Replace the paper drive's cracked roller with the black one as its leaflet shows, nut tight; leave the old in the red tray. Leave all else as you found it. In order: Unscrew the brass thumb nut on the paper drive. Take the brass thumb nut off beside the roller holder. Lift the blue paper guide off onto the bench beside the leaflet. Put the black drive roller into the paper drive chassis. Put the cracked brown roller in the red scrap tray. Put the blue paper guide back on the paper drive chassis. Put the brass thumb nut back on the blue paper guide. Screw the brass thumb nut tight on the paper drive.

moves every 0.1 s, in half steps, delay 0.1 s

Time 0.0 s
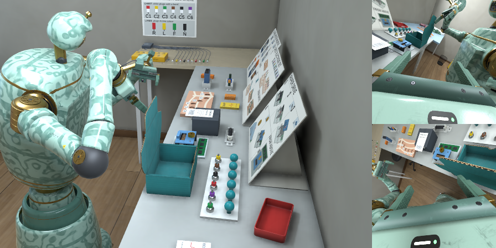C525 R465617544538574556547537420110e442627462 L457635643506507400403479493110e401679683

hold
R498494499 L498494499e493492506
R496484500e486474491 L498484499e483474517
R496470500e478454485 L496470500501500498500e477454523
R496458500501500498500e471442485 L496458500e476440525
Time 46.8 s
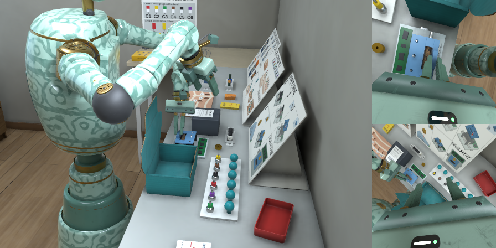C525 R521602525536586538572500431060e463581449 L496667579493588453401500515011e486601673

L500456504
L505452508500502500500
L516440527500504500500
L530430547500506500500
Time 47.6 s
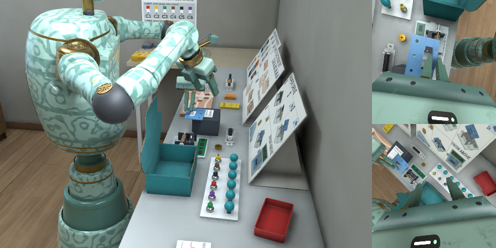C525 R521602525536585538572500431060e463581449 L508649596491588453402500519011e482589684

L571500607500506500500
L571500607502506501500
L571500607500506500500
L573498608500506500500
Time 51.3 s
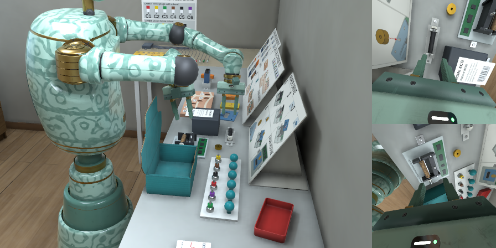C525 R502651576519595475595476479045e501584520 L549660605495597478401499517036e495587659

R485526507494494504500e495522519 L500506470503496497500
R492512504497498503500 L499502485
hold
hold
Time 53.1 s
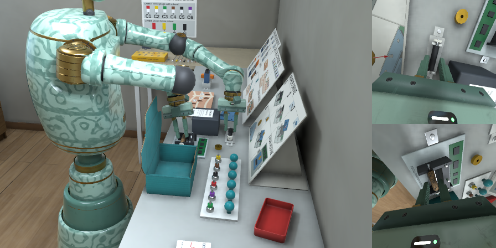C525 R502671576517594469596478485023e500594526 L550674598497598481401500515025e496596648

L500508500
R500502500
hold
hold
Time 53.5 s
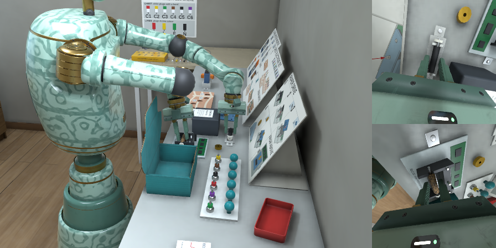C525 R502672576517594469596478485023e499595526 L550676598497598481401500515025e496597648

R500498500502500501477 L497498501500500500475
hold
R497498501500500500500
hold
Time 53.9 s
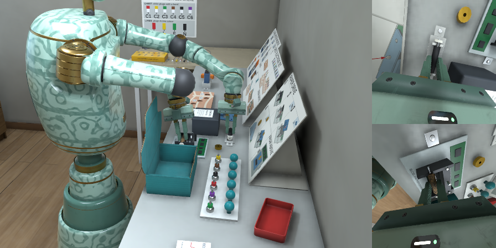C525 R502672576517594470596478485015e499595525 L550676598497598481401500515014e496597648

hold
hold
R498482499
R501466498
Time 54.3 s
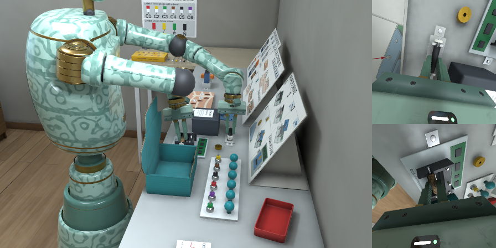C525 R502672576517594470596478485015e500594525 L550676598498598481401500515014e496597648

R503458497
R509460493
R526458482500498500500
R546456468
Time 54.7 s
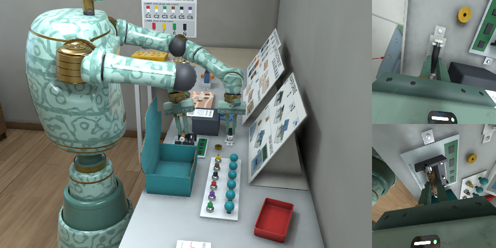C525 R503665575517594470596478485015e501589524 L550676598498598481401501515014e496597648

R568450453498496499500
R586448440498496499500
R591452427500496500500
R587462415500496500500e493472425
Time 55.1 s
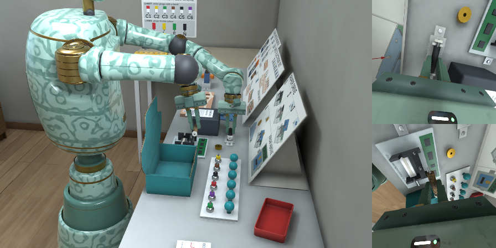C525 R516655566518594470597478488015e502580514 L550676598498598480401501515014e496597648

R578474403498496499500e488482421
R571486394498496499500 L498496499
R562498389498496499500 L498484499
R555506386499496497500 L496470499
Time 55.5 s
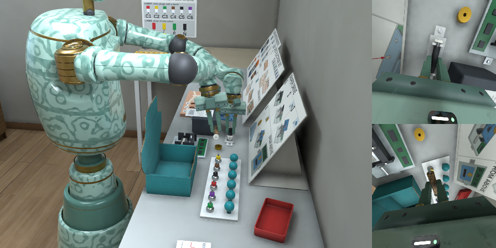C525 R533649546518594471597479491015e500576498 L550676598497598481401500515014e496597648

R549512384501494498500 L495462492
R548514381 L490462479
R548518381500496500500 L479466452
R548518381498496499500 L468466431
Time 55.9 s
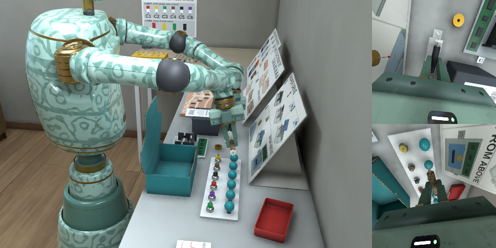C525 R545652519519594472597479494015e493577480 L548668595497598481401500514014e497592649

R548516381498496499500 L451466418
R548514381499496497500 L435466421
R547516383499496497500 L413470440
R546516385499496497500 L397480467
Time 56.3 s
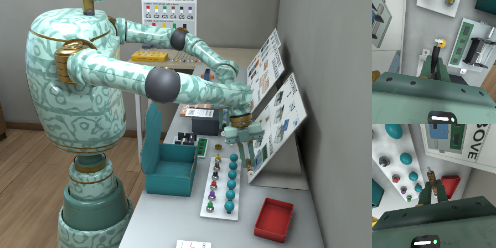C525 R556656494520594472598478497015e488580472 L538662579498598481401500514014e498588646

R546514385498496499500 L386488490
R545514389500496500500 L382496503
R538512409501496498500 L390508509500500500500
R527510433 L403520509
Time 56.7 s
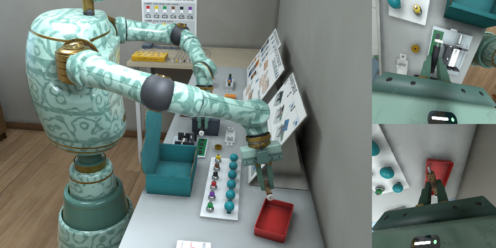C525 R564659473520594472598479500015e487583471 L517660576498598480401501514014e497586653

R518504464499498497500 L429526508
R510500484 L455526507
L477518504
L489508502
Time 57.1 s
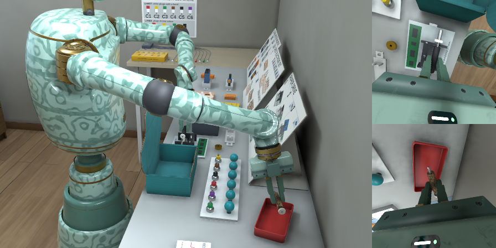C525 R568660463521594472598478501015e488586473 L501665578497598480401500514014e496589657

hold
hold
hold
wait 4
R497518503 L502512501502502501500
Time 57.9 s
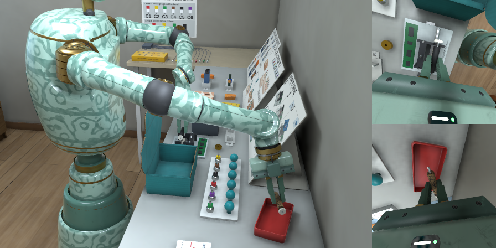C525 R568661463522594472598478501015e488586473 L500665578497598480401500514014e495589657

R495536502 L504522501
R495550502 L502522501503500499500
R495550502 L502516501
R495542502 L499514502
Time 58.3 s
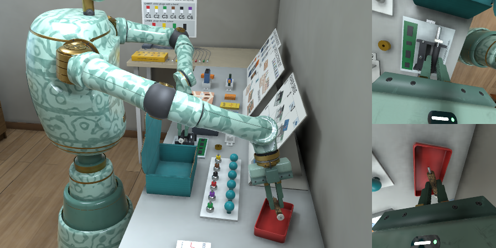C525 R567668463521594472598478501015e488591475 L501669578497598482401500515014e496591655

R497530501 L499516502
R500522500 L497520501
R500518500 L501514498
R498512499 L500506500
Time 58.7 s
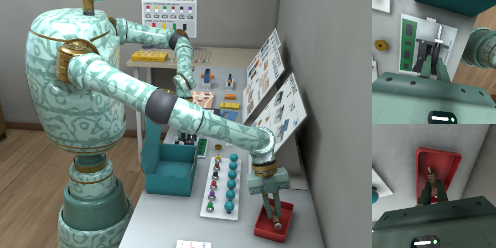C525 R567674464521594472598478501015e489594476 L501672578497598482401500515014e495593655

L498502499
hold
hold
hold
hold
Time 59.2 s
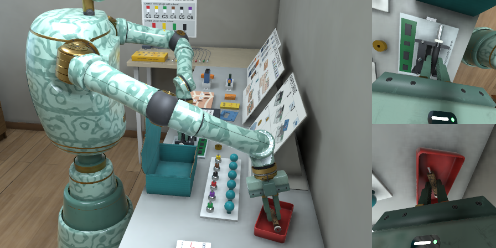C525 R567676463522594472598478501015e489596477 L501673578498598482401500515014e495594655

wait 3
L498484499
L498470499
L498466499
L497472501
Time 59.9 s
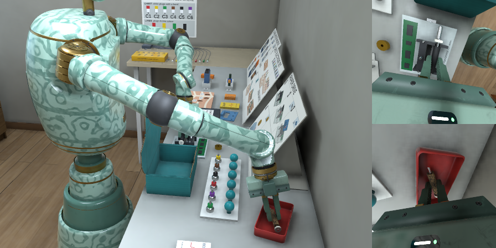C525 R567676463522594472598478501015e489596477 L501669578498598482401500515014e496592655

L499482502
L500490500
hold
hold
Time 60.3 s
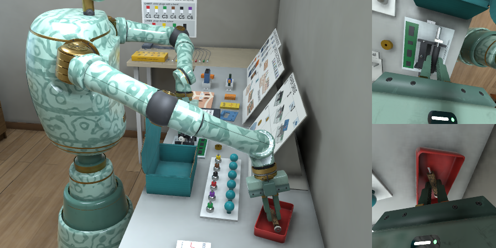C525 R567676463522594472598478501015e489596477 L501666578498598482401500515014e496589656

hold
L501508509491498501500
L503514516484496503500
L501518515487498501500
L501516509493500502500
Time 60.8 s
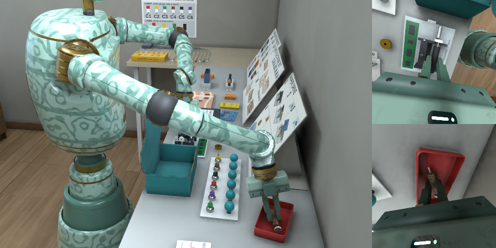C525 R567676463522594472598478501015e489596477 L501668580497597475401500513014e493593662

R499500497 L499516502
L499520502
L499524502
L499528502
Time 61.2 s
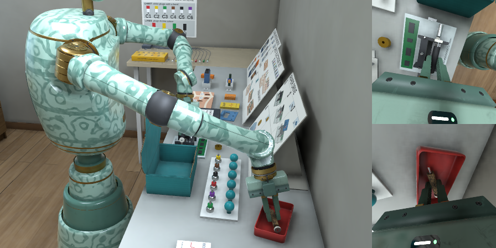C525 R566676463522594472598478501015e489596477 L501669580497596473401500514015e493594662

L499530502500498500500
hold
L499530502
hold
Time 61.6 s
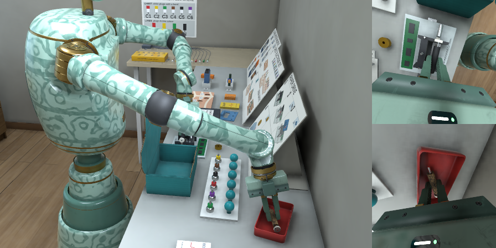C525 R566676463522594472597478501015e489596477 L501669580497596472401501514014e493594663

hold
L499518502506500502500
L499506504508500501500
L499494504511500500500
L497484501511500498500
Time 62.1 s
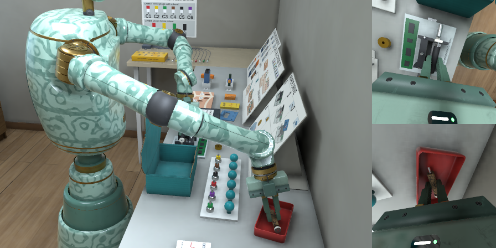C525 R567676463521594472598478501015e489596477 L501669580497597475401500514014e494593662

L496482492509500499500
L495488483507500498500
L497494486504500500500
L498498493
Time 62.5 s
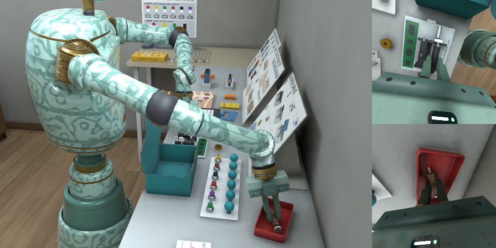C525 R567676463522594472598478501015e489596477 L501667578498598480401500514014e495590657

hold
hold
hold
hold
L498508499500502500500
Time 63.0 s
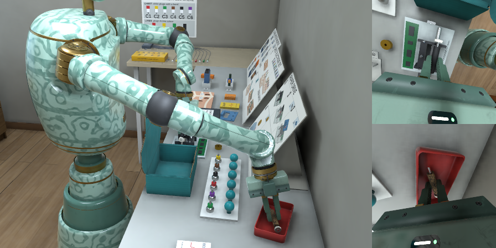C525 R567676463522594472598478501015e489596477 L501667578497598480401500514014e495590657

L498518499
L501522498498502499500
L501520498
L498520499
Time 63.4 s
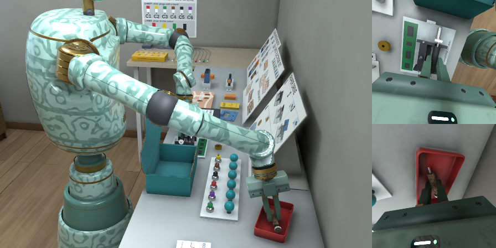C525 R567676463522594472598478501015e489596477 L501669578497598479401501515014e495592656

L498524499
L501520498
hold
L499502497
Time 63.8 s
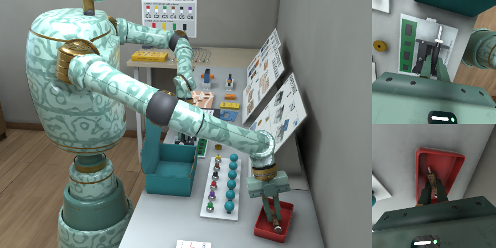C525 R567676463521594472598478501015e489596477 L501673578497598480401500515014e495594656

hold
hold
hold
L500500500
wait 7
R500498500500500500510 L500500500500500500510
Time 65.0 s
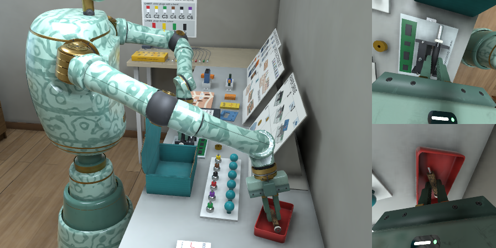C525 R567676463522594472598478501015e489596477 L501673578497598480401500515014e495594656

L500500500500500500507
hold
hold
R497494501 L497494501
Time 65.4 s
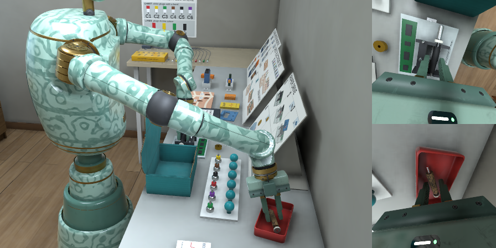C525 R567676463521594472598478501025e489596477 L501673578497598480401500515024e495594656

R497478501 L498478499
R497460501 L497458501
R495450507504504500500 L504444508497502501500
R489450517510510495535 L511438521497502501520
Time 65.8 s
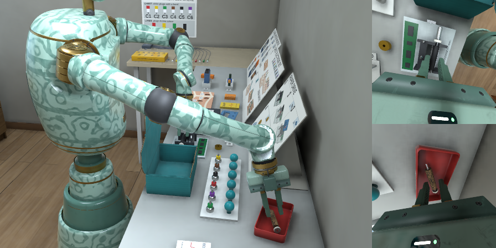C525 R567671464522594472597478501025e488593475 L501667578497598480401500515021e495592657

R483458534525522490500 L525436548495504502500
R476464549536534488500 L538440569492506504500
R471468555543542488500 L550460589490506505500
R470468559547544489500 L558482598490506503500
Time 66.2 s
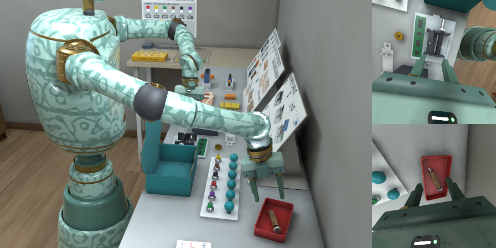C525 R563662471525596486594473479060e483587467 L507655589495597475402500518041e493584668

R467470560548542492500 L560494603490506503500
R467470560548542496500 L560498603490506503500
R467468560548542498500 L560498603490506503500
R468468563549542501500 L560500603490506503500
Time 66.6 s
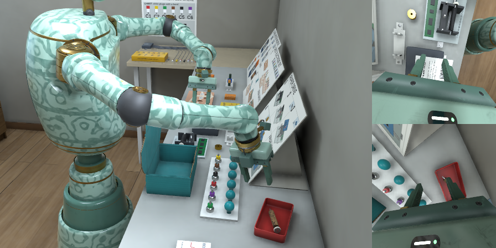C525 R556656484529595509580481443060e475586458 L520653610492594468403499522041e484583683

R466468562549540505500 L560500603489506502500
R468468559548538509500 L559502600489506502500
R471472551543534510500 L559508600490506503500
R478478543537526509500 L558520598491506501500
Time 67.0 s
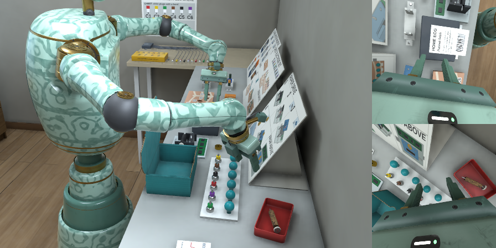C525 R550649496532589531561506421060e468587452 L533654632488591461404499526041e479584689

R486486527523516506500 L554534590491506501500
R493492512511508504500 L546544579491504501500
L534538557494504500500
L522528538496502499500
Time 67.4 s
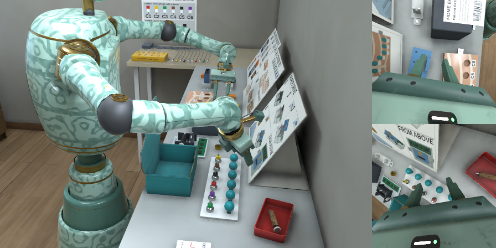C525 R548647501532586540551520416060e464588451 L543661650486588455404500529041e482589684

L512516519
R497500501 L505508508500500500500
hold
hold
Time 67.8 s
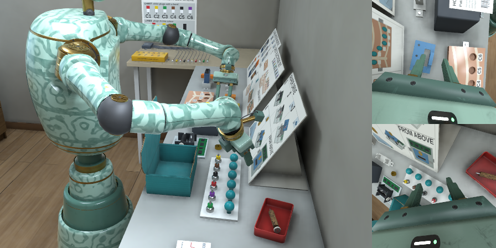C525 R547647501532586540551520417060e464588451 L546664654486588454405500530041e485592680

hold
L500502500500500500484
L501524498
L501546496500502500500
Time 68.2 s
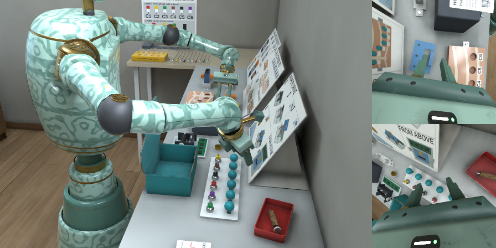C525 R547647501532586540551520417060e464588451 L546664654486588454405500530025e485592679

L500552496
L499548497
L498538499
L500528500
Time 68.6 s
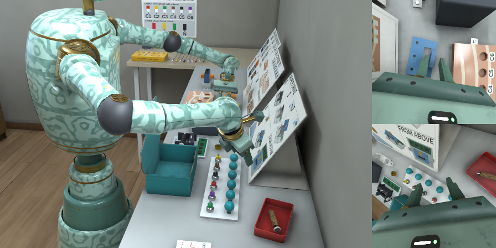C525 R548647501532586540551520417060e464588451 L546675654485588454405500531025e487599673

L500516500
L500508500
L500504500
hold
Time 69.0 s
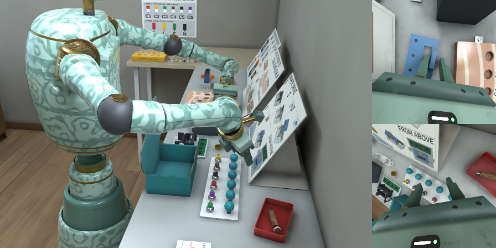C525 R548647501532586540551520417060e464588451 L546678654485588454405500531025e488602670

hold
L500498500502500501474
hold
L500498500500500500500
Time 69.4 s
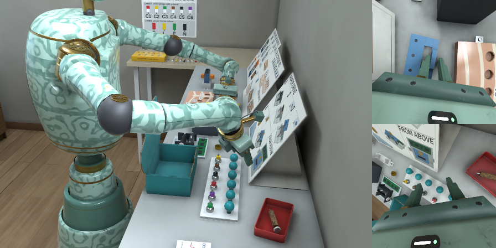C525 R547647501532586540551520417060e464588451 L546678654485588455405500531011e488602669

hold
hold
hold
L497478501
L497456501
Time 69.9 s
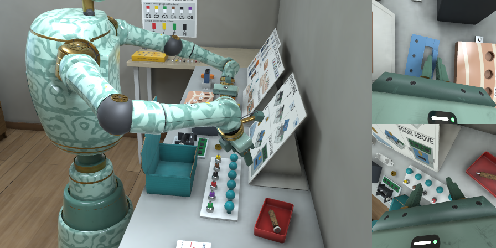C525 R547647501532586540551520417060e464588451 L546678654485588455405500531011e488602669

L498440499
L494436493
L488420485500498500500
L480408473500496500500
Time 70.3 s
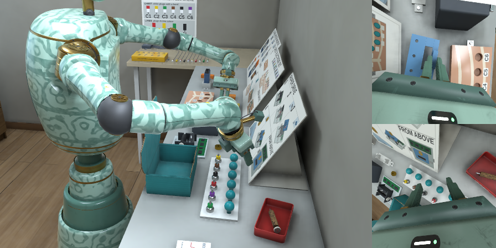C525 R547647501532586541551520417060e464588451 L546668653485588455405500531011e486594677

L463412450500496500500
L448432428497496501500
L438460409497496501500
L432482401497494501500
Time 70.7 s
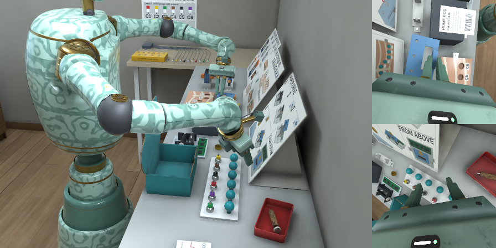C525 R547647501532586541551520417060e464588451 L539651643487588454404501528011e479585689

L428496395499494502500e490496511
L426498394497494501500
L428500395498496499500
L428500395498496499500
